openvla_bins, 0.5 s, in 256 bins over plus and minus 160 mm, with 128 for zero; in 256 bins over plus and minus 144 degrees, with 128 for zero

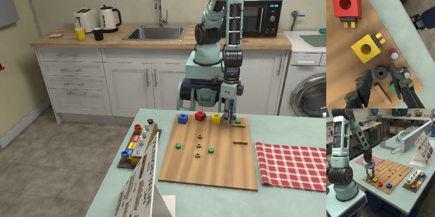R 295 42 1205, 6 86 51, 49 -47 74, 36. Base. Camera 709, -5 -86 -51

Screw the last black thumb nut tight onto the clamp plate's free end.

128 131 130 128 128 128 0 128 128 128
